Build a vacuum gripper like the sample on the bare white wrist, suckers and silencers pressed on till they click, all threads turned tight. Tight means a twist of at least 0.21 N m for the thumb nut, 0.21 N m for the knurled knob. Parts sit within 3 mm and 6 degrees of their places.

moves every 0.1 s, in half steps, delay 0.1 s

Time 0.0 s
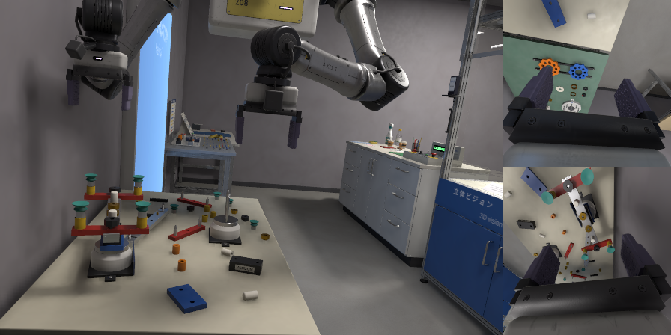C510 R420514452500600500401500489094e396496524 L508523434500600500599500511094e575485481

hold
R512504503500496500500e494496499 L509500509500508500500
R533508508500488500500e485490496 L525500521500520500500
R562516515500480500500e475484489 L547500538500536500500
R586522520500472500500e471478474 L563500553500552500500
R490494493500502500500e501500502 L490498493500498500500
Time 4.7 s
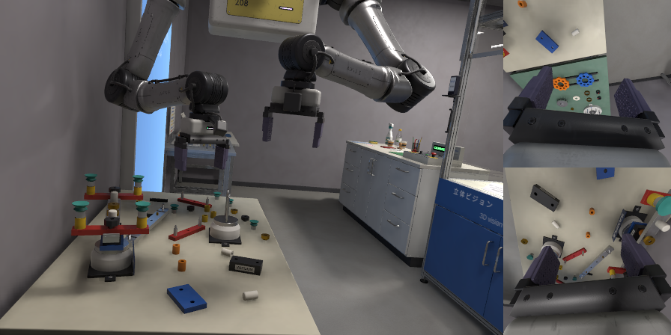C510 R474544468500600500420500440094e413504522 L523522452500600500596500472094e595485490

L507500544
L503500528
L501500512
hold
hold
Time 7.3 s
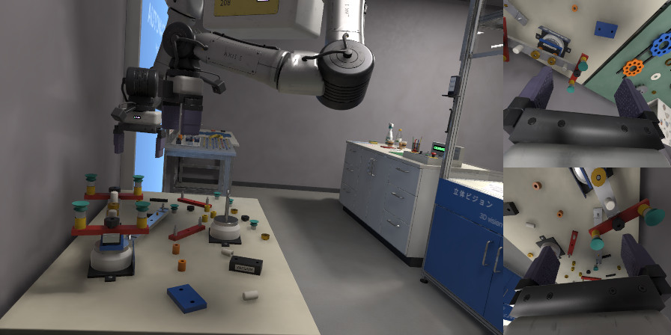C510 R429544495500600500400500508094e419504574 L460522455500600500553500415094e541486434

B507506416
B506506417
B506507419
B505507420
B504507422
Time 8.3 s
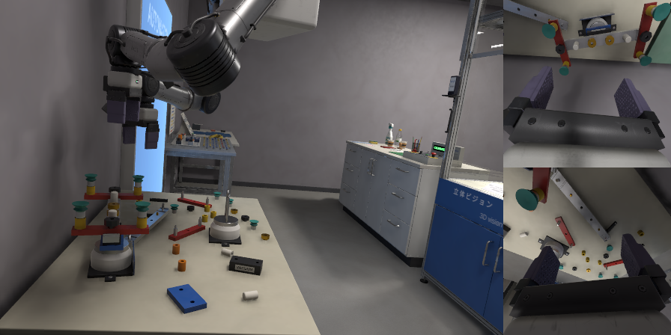C510 R420544534500600500422500562094e455504605 L423522483500600500496500400094e477486420

B501505448
B501504453
B501504458
B500503464
B500502471
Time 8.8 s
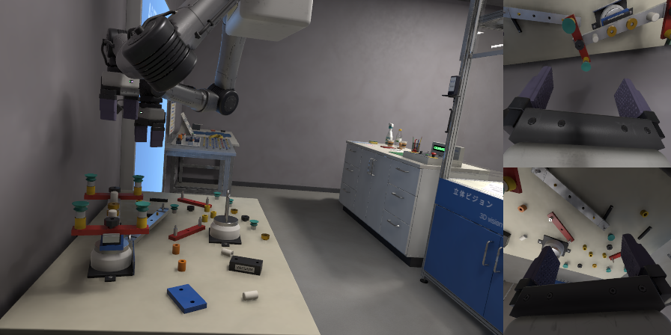C510 R423544547500600500435500576094e472504611 L416522496500600500478500402094e457486425

B500502478
B500501484
B500501491
hold
hold
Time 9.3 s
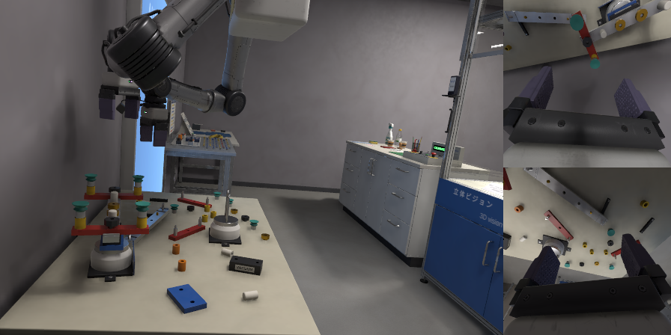C510 R425544551500600500440500580094e479504612 L415522501500600500472500404094e450486428

L500500500
hold
hold
R500502500 L500502500
R500514500e500514500 L500514500e500514500
R500530500e500530500 L500530500e500530500
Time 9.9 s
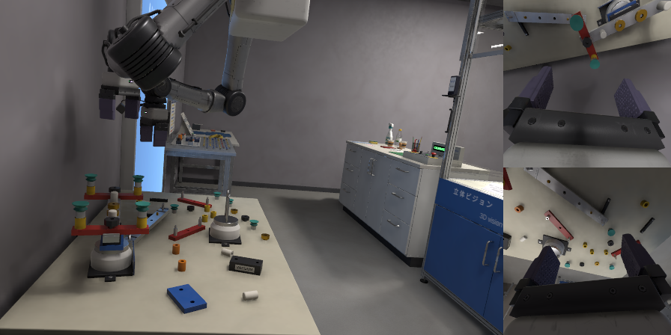C510 R424545551500600500440500580094e479505612 L415523501500600500472500404094e450487427

R500544500e500540500 L500544500e500542500
R500552500e502542499 L500550500e503544500
R500548500e502542499 L500548500e503544500
R503542500e500540500 L502542499e500542500
R500538500e500540500 L500538500e500540500
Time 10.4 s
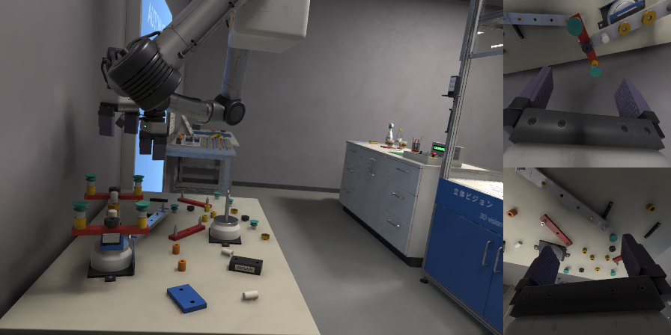C510 R425557551500600500440500580094e479516612 L415535501500600500472500404094e450499428

R500538500e500540500 L500540500e500540500
R500532500e498540501 L500532500e497538500
R500518500e498530501 L500518500e494528499
hold
hold
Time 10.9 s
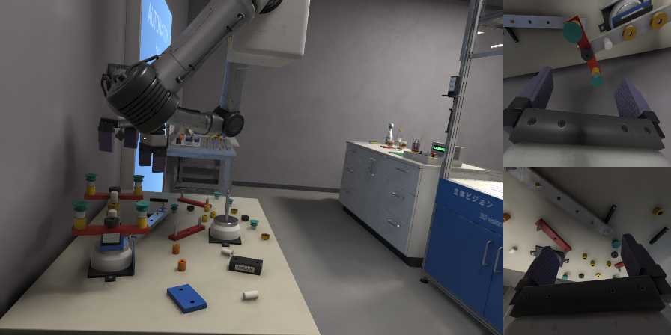C510 R425565551500600500440500580094e479525612 L415543501500600500472500404094e450507427

L500500500
hold
R500500500500500500460 L500502500500500500475
R511506492500490500460 L510510490499504496500
R526516481500474500460 L526524479497508492500
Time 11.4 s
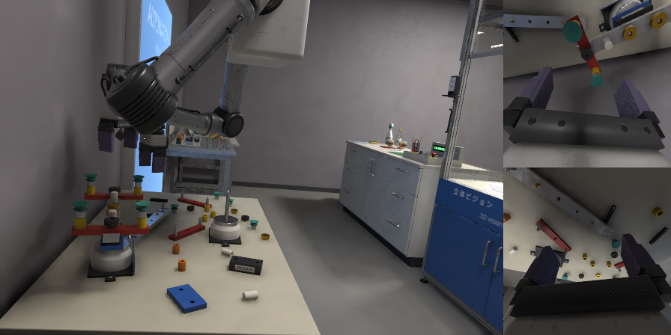C510 R425565551500600500439500579094e479524612 L415543501500600500472500404094e450506427

R546530465500458500500 L545542463495514486500
R562538453500444500460 L557556452493520480500
R572544446500434500460 L564562442491522477500
R574544445500432500461 L566564441489522478500
R572544446499434498500 L565562443489524478500
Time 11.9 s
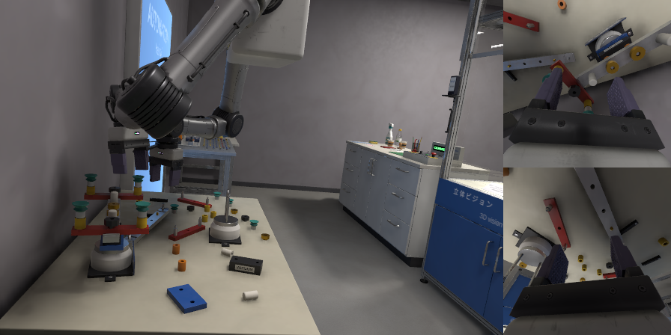C510 R440574539500600500409499541061e479525611 L429557489516598492456500410069e457507420

R572544446499434498500 L565562443488524479500
R572542446500434500500 L564564442486522480500
R572542446500434500500 L564562442486522480500
R572544446500434500500 L564562442486524480500
R572544446499434498500 L561564444484524482500
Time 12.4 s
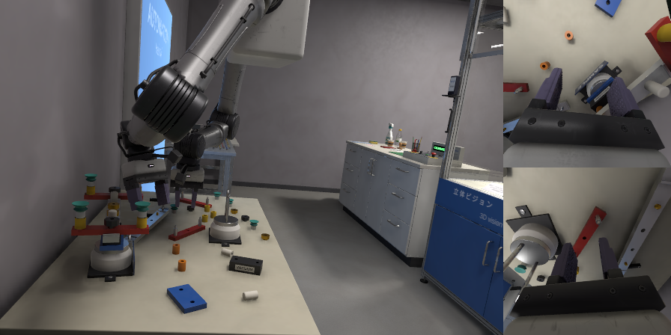C510 R460586524500600501402500479035e477526604 L447574473531592475438500422069e465507414

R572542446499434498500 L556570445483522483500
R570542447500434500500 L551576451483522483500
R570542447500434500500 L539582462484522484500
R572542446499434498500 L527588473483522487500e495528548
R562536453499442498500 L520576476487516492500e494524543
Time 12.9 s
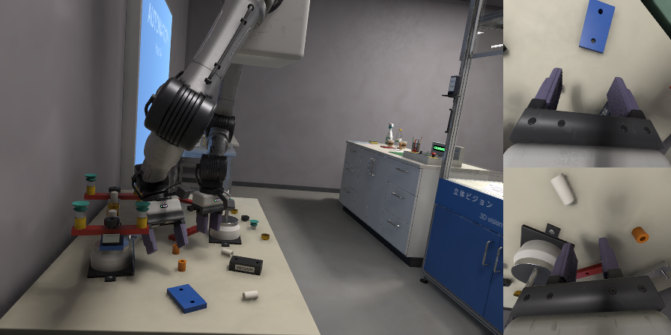C510 R479598509500600500434500425035e475529589 L460595460537581454422500437069e469511417

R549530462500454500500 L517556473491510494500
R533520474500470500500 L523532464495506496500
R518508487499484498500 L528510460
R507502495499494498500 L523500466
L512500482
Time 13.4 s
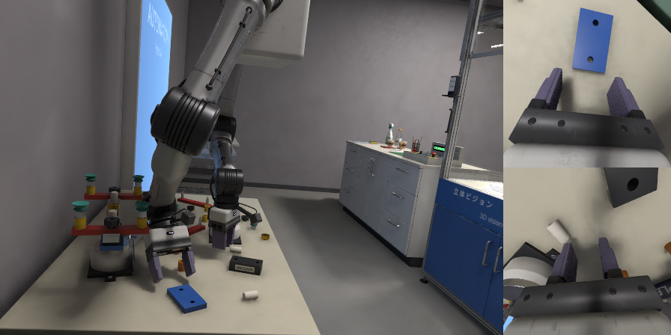C510 R489604502500600500461500408035e475529577 L467605451537576447418500443069e471514421

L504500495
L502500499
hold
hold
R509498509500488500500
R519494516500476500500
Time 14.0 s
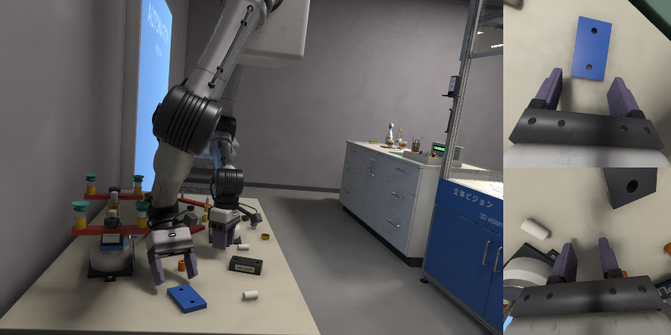C510 R489604502500600500461500408035e475529577 L468606449537576447418500443069e472513419

R531490527500462500500
R540488535500448500500
R544492540500444500500
R543498536500446500500
R531506527500458500500
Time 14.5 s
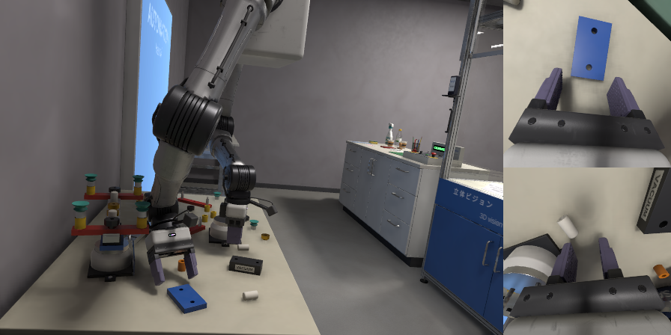C510 R498602510500600500499500400035e472529582 L468606449537576447418500443069e472513419

R520512518500470500500
R511512509500484500500
R504508502500494500500
R502504499
R500502500
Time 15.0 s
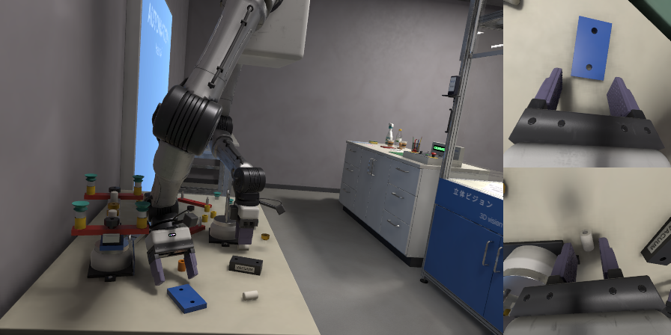C510 R503604514500600500524500403035e471528583 L468606449537576447418500443069e472513419

hold
hold
R502512499 L508504487
R503522500 L517506473
R504526499 L524508465
R503522500 L521508470
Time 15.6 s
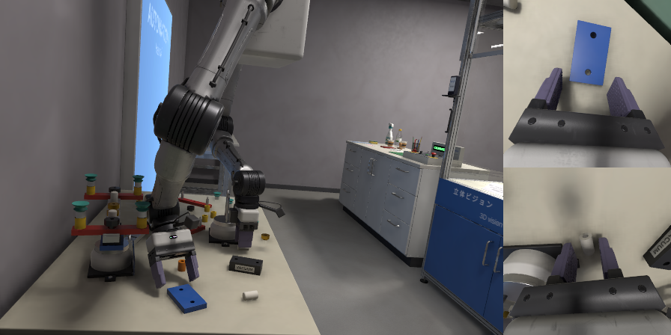C510 R504607514500600500524500403035e471529582 L469606446537576447418500443069e474513417

R500516500 L515506480
R500508500500500500465 L507502490500500500460
L502500496500500500460
R498502501 L500500500500500500460
hold
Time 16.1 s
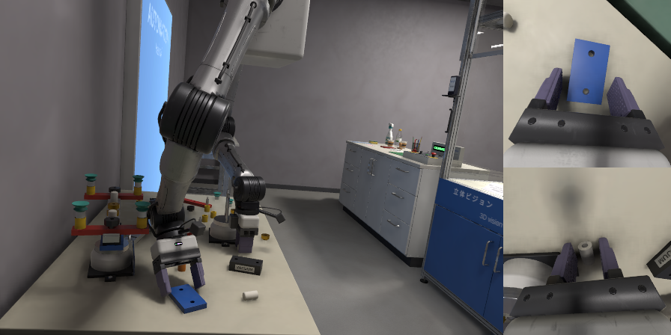C510 R504610514500600500524500403035e473529581 L473607441537576447418500443069e476512414

L500500500500500500460
L500500500500500500460
L500500500500500500490
L500500500500500500490
R500496500 L500498500500500500490
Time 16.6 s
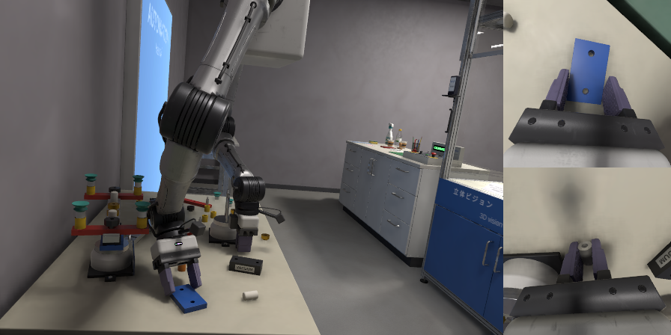C510 R504611514500600500524500403017e473529581 L473607441537576447418500443052e476512415

R500476500500502500500 L500482500
R500450500 L500464503500494500500
R500422500500506500500 L501458519500480500500
R500406510502510499500 L505460541500464500500
R501414539502514499500 L508460563500448500500e506502501
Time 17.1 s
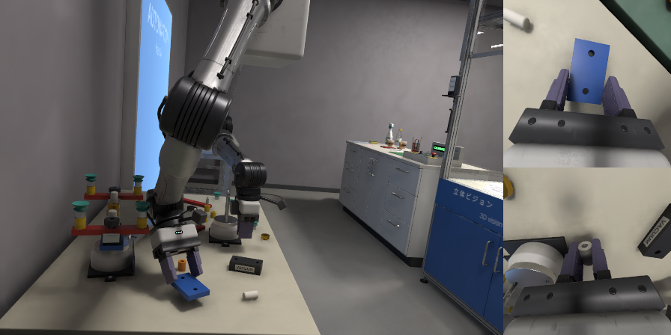C510 R504597514500600500520500402017e471528584 L473600444542577451424500435052e477510411

R498436570501516502500 L508462576500438500500e508506504
R498470593501518502500 L508466583502434499500e514510510
R500500606500516500500 L509468585500434497500
R499518609500514500500 L508466583500434500500
R498524610500514500500 L505466583500434500500
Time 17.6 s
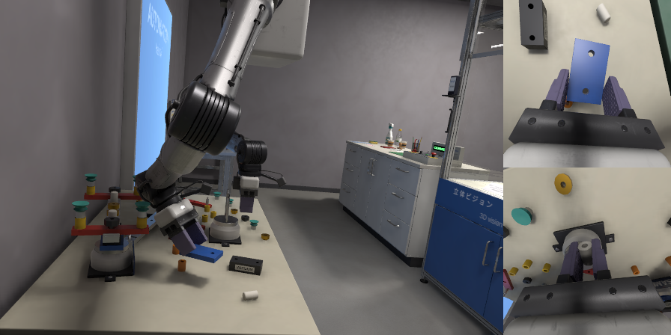C510 R503588539500600500504500400017e469523611 L475589468563577487480500402052e482512413

R498526607500514500500e497464588 L503466584500432500500
R498526607500514500500 L502468585500432500500
R497526606500514500500 L502468585502434499500
R501526608502512499500 L502468582502434499500
R499526609500512500500 L501466583500434500500
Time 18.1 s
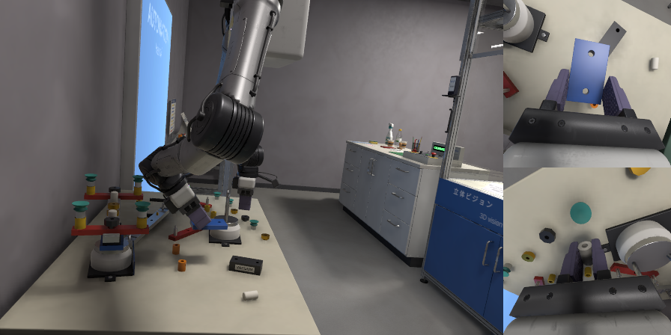C510 R503595568500600500491500400017e470512633 L476580491558576527542500409052e492516416

R498526607500514500500 L499466582500434500500
R497526606500514500500 L498466583501434502500
R497528606500512500500 L498468580501434502500
R498526607500512500500 L497468581500432500500
R497524603500514500500 L497468581500432500500
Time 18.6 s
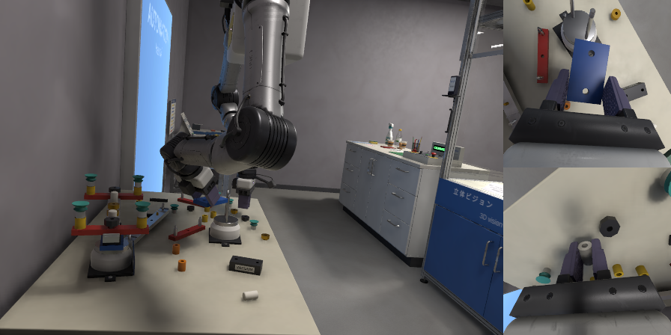C510 R502602595500600500480500402017e472502646 L475572511534577554585500447052e505519421

R497520588500512500500e505470528 L497470578501434502500
R499516567500508500500 L495476572501436502500
R499510543 L496486560500446500500e573504568
R500506524500502500500 L498496546498460501500
R497504510 L499506526500474503500
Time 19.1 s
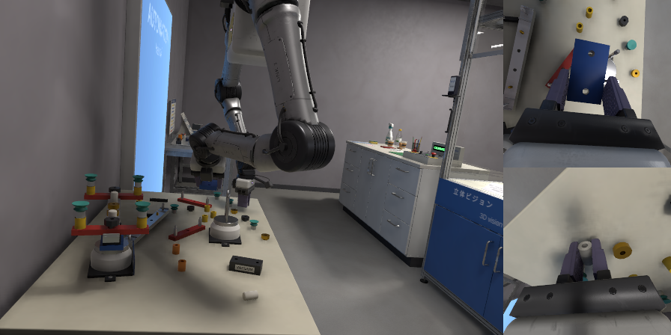C510 R502606614500600500472500404017e474494654 L474566530500577564600499501052e526522437

R500502503500502500500 L499510513501486502500
L498506504500494500500
R498500501 L498504501
hold
R500500500
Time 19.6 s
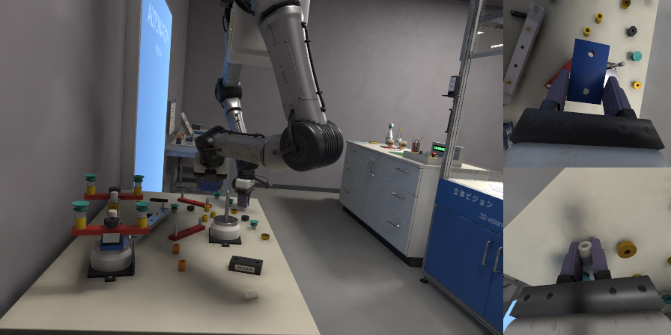C510 R502607615500600500471500404017e475494654 L474568532493577564599500511052e532521444

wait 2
L524500503
L548500505
L562500505501498502500
L560500504
L544500503502500499500e527484493
